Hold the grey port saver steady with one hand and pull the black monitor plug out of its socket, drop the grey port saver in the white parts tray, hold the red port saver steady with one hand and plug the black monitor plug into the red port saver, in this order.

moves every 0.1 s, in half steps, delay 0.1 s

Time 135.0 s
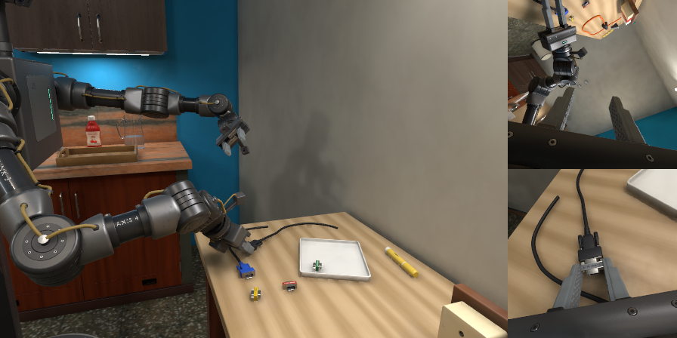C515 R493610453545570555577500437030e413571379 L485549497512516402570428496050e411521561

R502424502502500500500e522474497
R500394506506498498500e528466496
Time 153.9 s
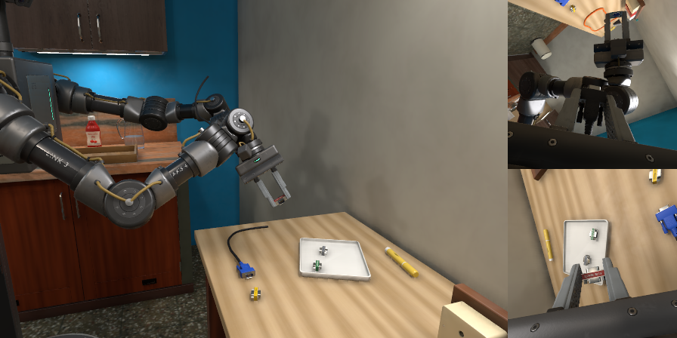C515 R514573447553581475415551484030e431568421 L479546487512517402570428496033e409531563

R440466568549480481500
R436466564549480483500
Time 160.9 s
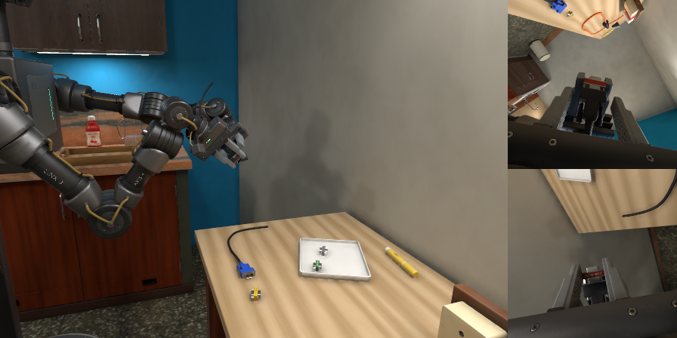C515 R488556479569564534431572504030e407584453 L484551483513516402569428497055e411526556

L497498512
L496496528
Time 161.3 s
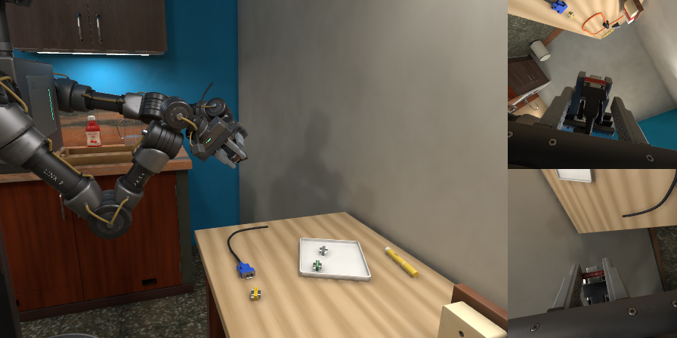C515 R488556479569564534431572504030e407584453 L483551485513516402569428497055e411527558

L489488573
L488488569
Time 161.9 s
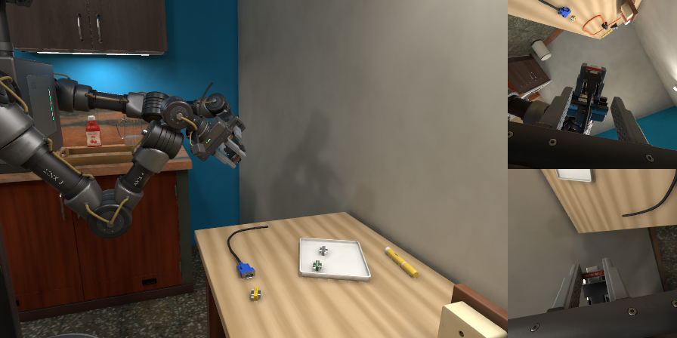C515 R488556479569564534431572504030e407584453 L481548501513516402569428497055e408527571

hold
hold
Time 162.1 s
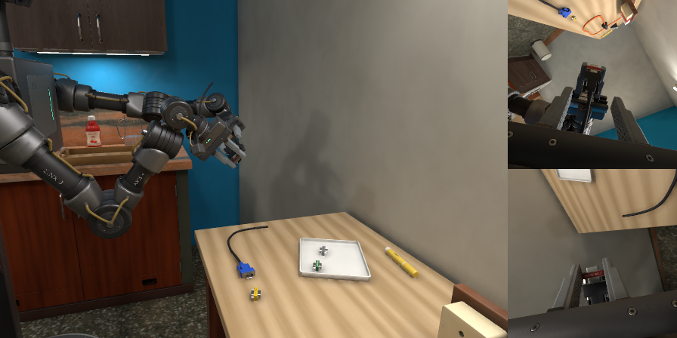C515 R488556479569564534431572504030e407584453 L481548502513516402569428497055e408527572

hold
R503502482
R511506459
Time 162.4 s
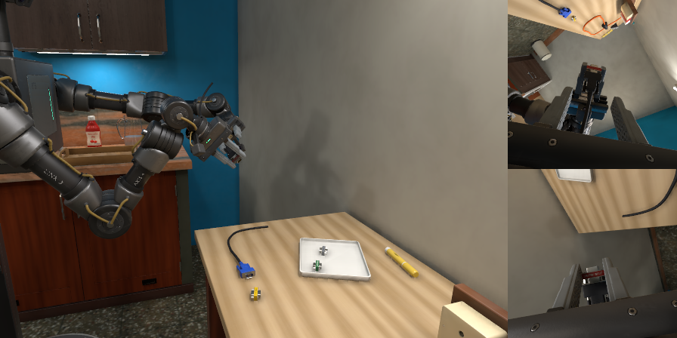C515 R488556479569564534431572504030e407584453 L481548502513516402569428497055e408527572

R536510436498504506500
R563512424495510510500
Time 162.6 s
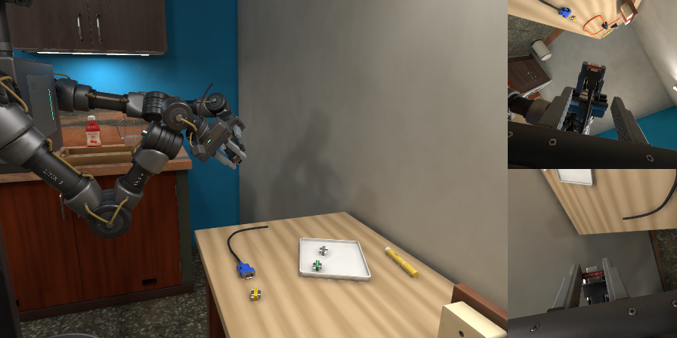C515 R489557476568564535431572504030e406584454 L481548502513516402569428497055e408527572

R589514414489512515500
R597520412483510517500
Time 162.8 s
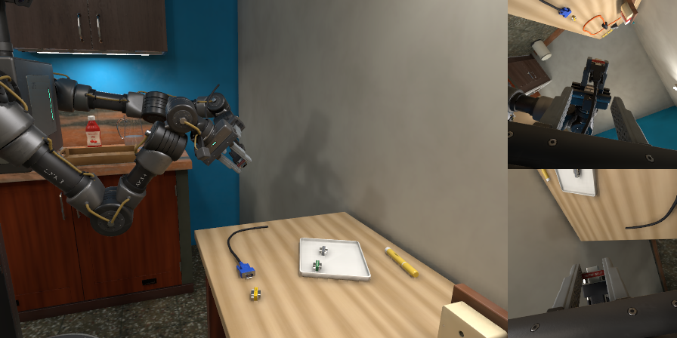C515 R494558469567567532428570505030e410582453 L481548502513516402569428497055e408527572

R592528406473506522500
R580536399465502524500
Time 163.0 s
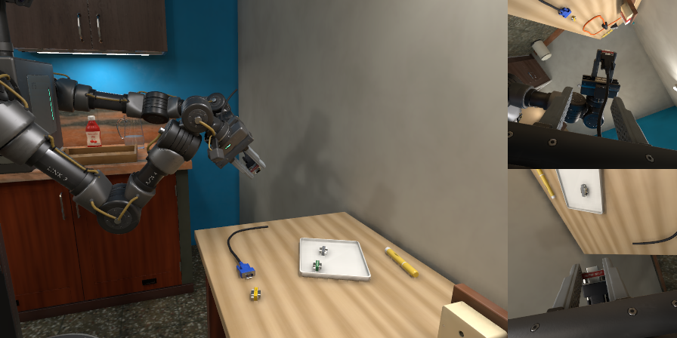C515 R504560460564572527425566504030e417578449 L481548502513516402569428497055e408527572

R567544393458498525500
R553548394452494525500
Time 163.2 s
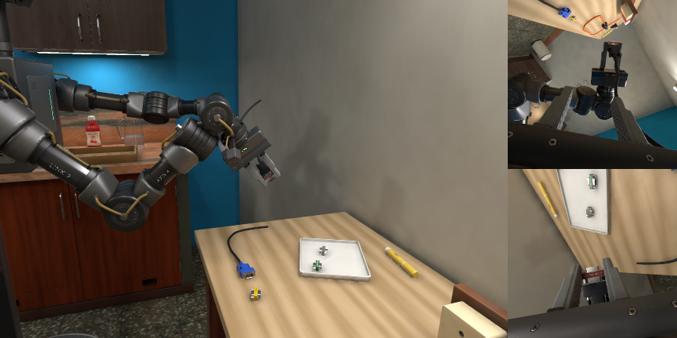C515 R511563451558580518419559498030e424574441 L481548502513516402569428497055e408527572

R541552395448490525500
R530552398448490525500
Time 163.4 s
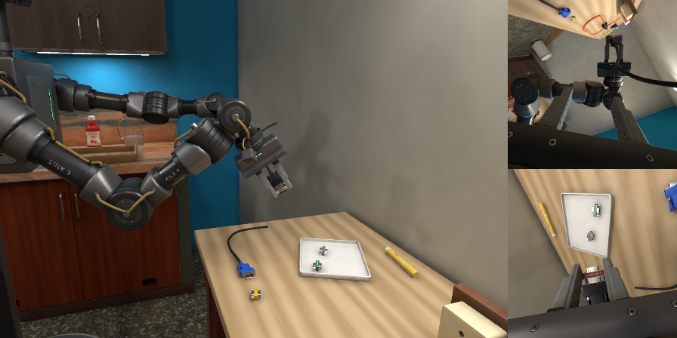C515 R517568441550586506415551488030e429569433 L481548502513516402569428497055e408527572

R520552403447488523500
R514550407447488521500
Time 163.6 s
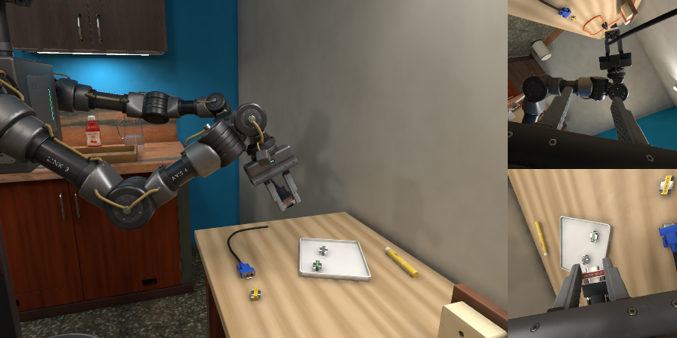C515 R520573431542590492411539477030e433566425 L481548502513516402569428497055e408527572

R508552409447488519500
R502554414447490517500
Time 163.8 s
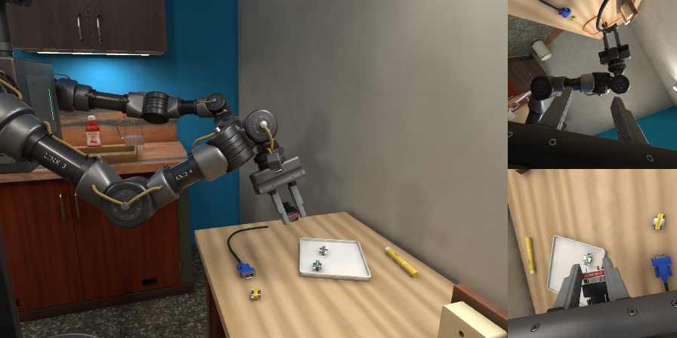C515 R521578422536591478410527467030e434563418 L481548502513516402569428497055e408527572

R501568420451490515500
R500582434459490513500
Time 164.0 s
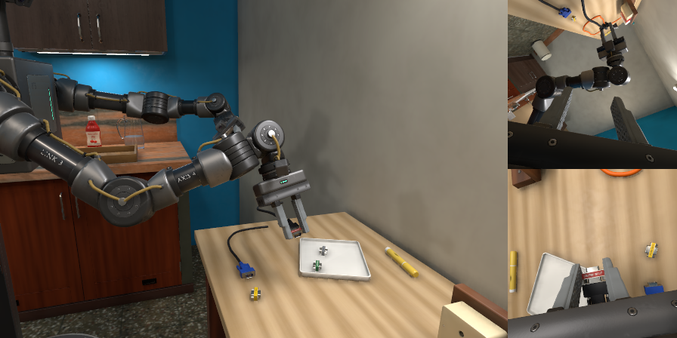C515 R522583413531588463409515460030e435561412 L481548502513516402569428497055e408527572

R499590458475494510500
R499586480488496505500
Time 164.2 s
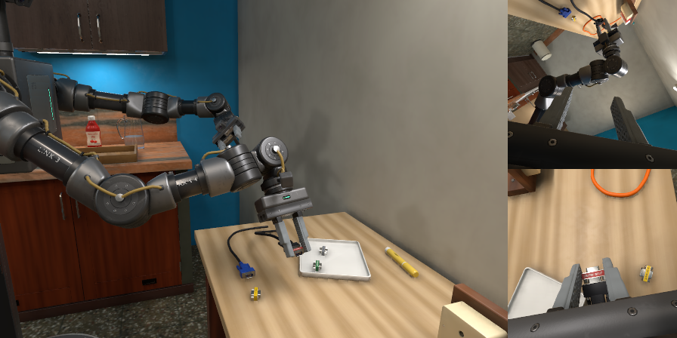C515 R522591406528583451410504456030e435560407 L481548502513516402569428497055e408527572

R500572494
R500558500
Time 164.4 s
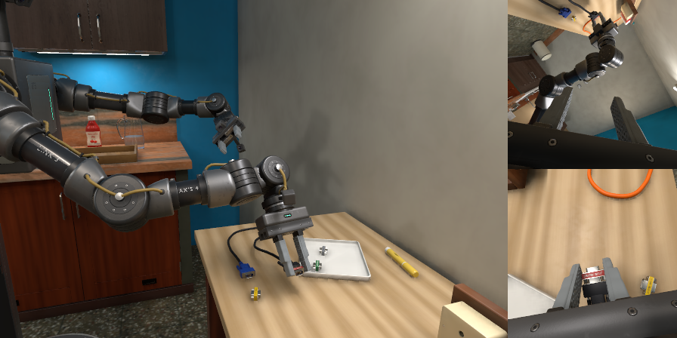C515 R521600404526581447411500455030e434560406 L481548502513516402569428497055e408527572

R500540502500500500500
R498526502
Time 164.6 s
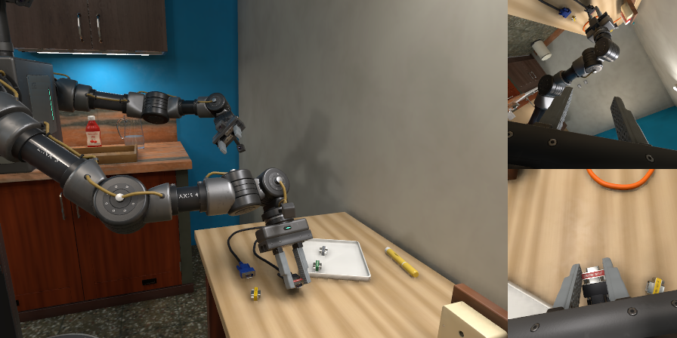C515 R522606404527581447411500454030e434561407 L481548502513516402569428497055e408527572

hold
hold
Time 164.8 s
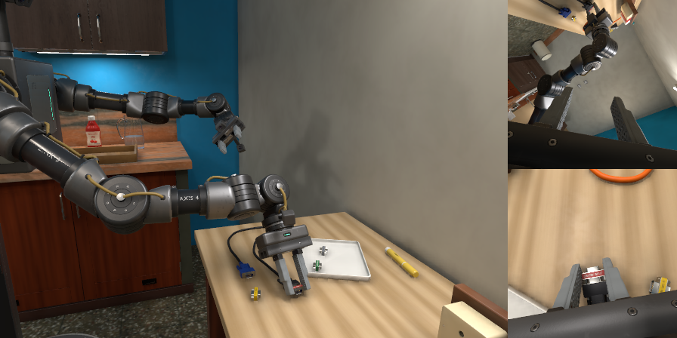C515 R521609404527581447411499455030e434561407 L481548502513516402569428497055e408527572

R500500500
hold
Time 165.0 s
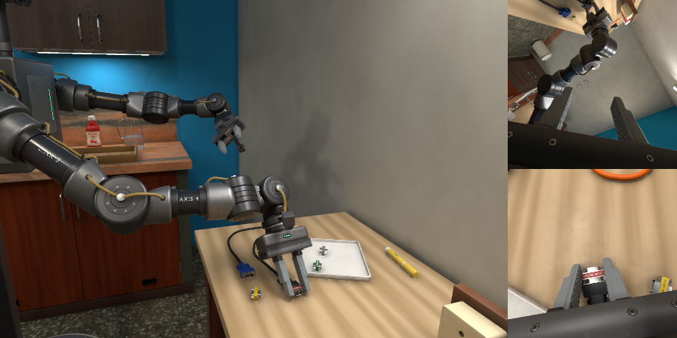C515 R521609404527581447411500455030e434562407 L481548502513516402569428497055e408527572

L500500500
hold
R500502500
R500502500500500500522
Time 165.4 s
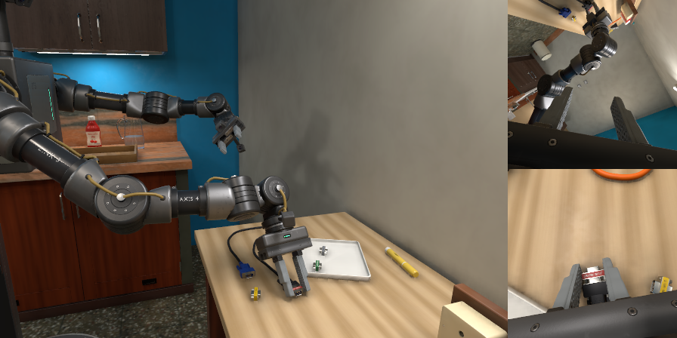C515 R521609404527581447411500454030e434562408 L481548502513516402569428497055e408527572

hold
hold
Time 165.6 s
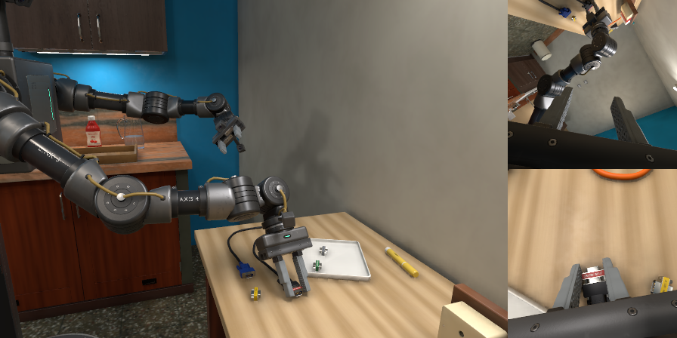C515 R521610404527581447411500455032e434561408 L481548502513516402569428497055e408527572

hold
hold
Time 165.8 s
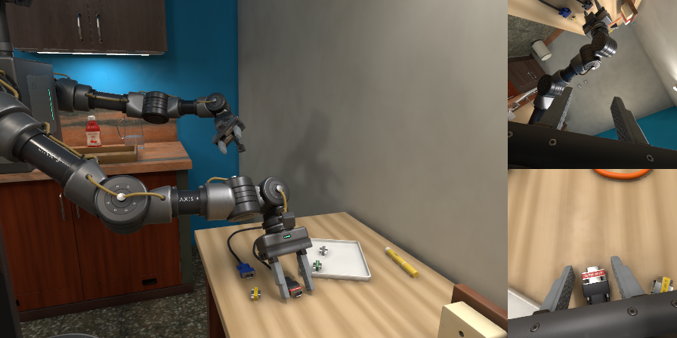C515 R522610404527581447411500454052e434562408 L481548502513516402569428497055e408527572

hold
R498494502
R496484506
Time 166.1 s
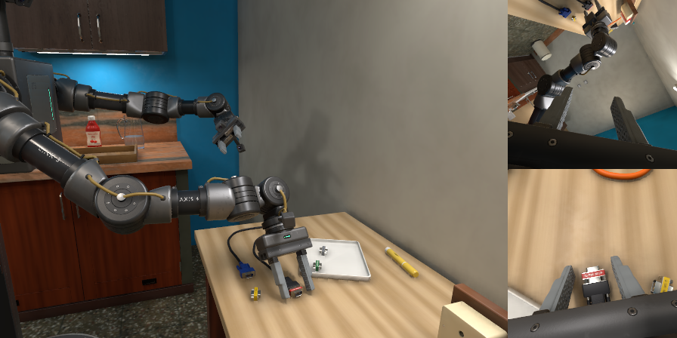C515 R521610404527581447411500454052e434562408 L481548502513516402569428497055e408527572

R493466512
R489450519
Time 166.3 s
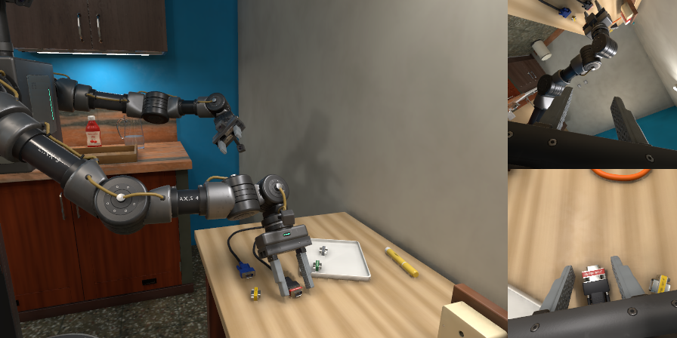C515 R521608404527581447411500454052e434562408 L481548502513516402569428497055e408527572

R486436525
R484430529
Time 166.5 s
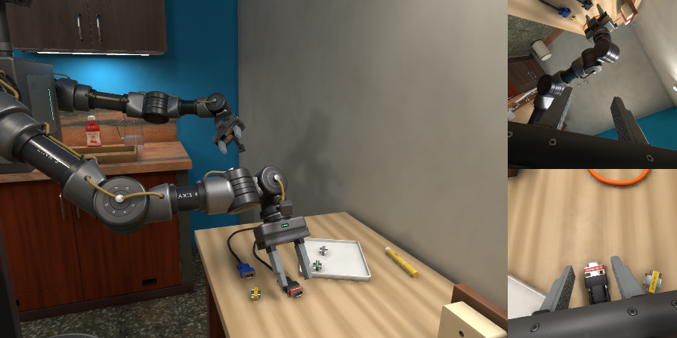C515 R520603406527581447411500454052e434562407 L481548502513516402569428497055e408527572

R484430531500500500528
R486436527
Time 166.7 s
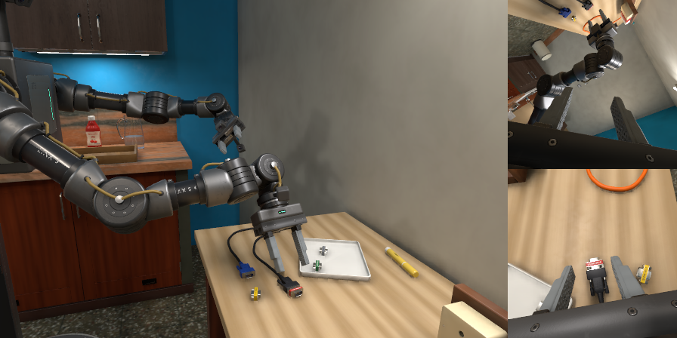C515 R519596409527581447411500454052e434562408 L481548502513516402569428497055e408526572

R487448523
R491462515
